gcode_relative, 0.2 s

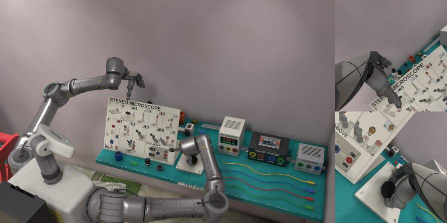R 655 -279 38, 2 -3 -100, 97 25 1, 51, tips 13 18 134, 25 85 136, 7 86 135, -11 47 60. L 697 48 350, 0 0 -100, -100 0 0, 104, tips 9 10 133, 25 -112 135, 7 -113 135, -11 -113 131. Base. Camera -465 -843 1362, 67 41 -62, 48 -88 -7

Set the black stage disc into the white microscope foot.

T1 G91 G1 X0.1 Y0.1 Z-1.4 A-0.1 B-0.1 C0.0 S36.6
T1 M100 (middle) 0.1 -0.1 -1.0
